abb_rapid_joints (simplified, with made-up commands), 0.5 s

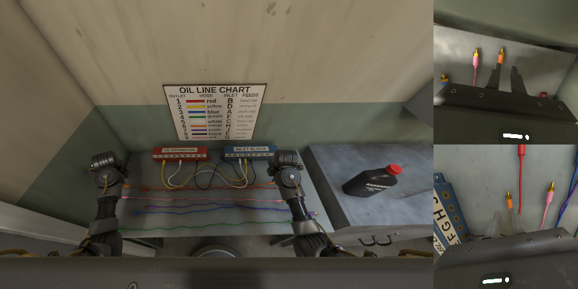R joints 10 7 -9 100 14 -103 74, 489 -288 65, 11 -8 -99, -98 -18 -9, 21. L joints 10 13 12 94 16 -99 60, 476 474 65, 10 17 -98, 99 -2 10, 21. Torso joints 930. Base. Head 0 50. Camera 127 0 771, 64 0 -77, 0 -100 0
T_ROB_R: MoveAbsJ [10.2,7.1,-8.5,99.6,13.9,-103.4,74.3], v10, fine, tool0;
T_ROB_R: g_MoveTo 21.2;
T_ROB_L: MoveAbsJ [10.0,13.1,12.3,93.7,15.7,-98.6,60.3], v10, fine, tool0;
T_ROB_L: g_MoveTo 21.2;
Set_torso [929.9];
Set_base [0.0,0.0,0.0];
Set_head [0.1,50.5];

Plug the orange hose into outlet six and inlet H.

T_ROB_R: MoveAbsJ [9.2,7.3,-8.0,99.6,14.8,-102.3,75.3], v20, fine, tool0;
T_ROB_L: MoveAbsJ [9.9,13.0,13.7,92.7,15.8,-97.7,59.7], v30, fine, tool0;
Set_base [0.1,0.0,0.0];
